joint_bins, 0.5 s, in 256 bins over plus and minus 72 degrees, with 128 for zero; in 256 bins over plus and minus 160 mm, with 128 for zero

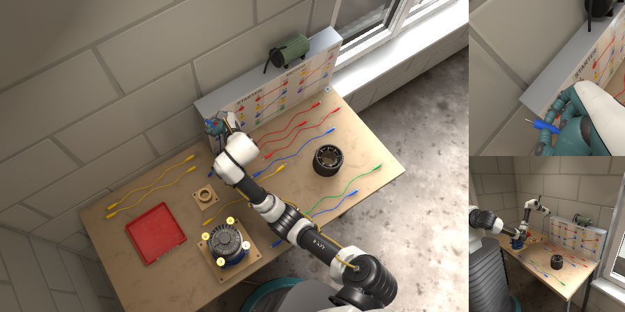R joints 44 12 100 -12 -96 100, 612 -369 351, 79 21 -58, 6 -96 -26, 1, tips 18 34 106, 19 55 108, 7 45 63, -10 43 56, -22 42 51. Torso joints 422. Base. Camera 199 32 1418, 25 -30 -92, -84 -54 -5

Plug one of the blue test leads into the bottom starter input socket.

105 133 168 137 117 129 0 129 132 126 129 125 126 128 128 128 128 128 128 128 128 128 128 128 128 128
